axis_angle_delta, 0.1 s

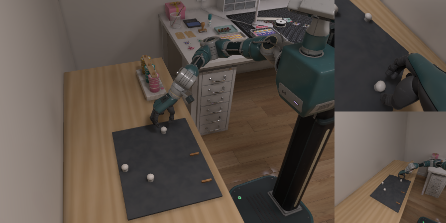R 528 -226 67, 0 0 -100, 100 -4 0, 39, tips 15 19 125, 24 74 126, 7 74 126, -10 41 66, -21 39 59. Base. Camera 825 700 948, -25 -72 -64, -94 34 -3

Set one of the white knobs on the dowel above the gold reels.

position: 0.0 0.2 -0.5; rotation: 0.58 -0.81 0.12 0.7; gripper: 3.9; thumb: 0.0 0.0 0.0; index: 0.0 0.0 0.0; middle: 0.0 0.0 0.0; ring: 0.0 0.0 0.0; little: 0.0 0.0 0.0
base: 0.0 0.0 0.0
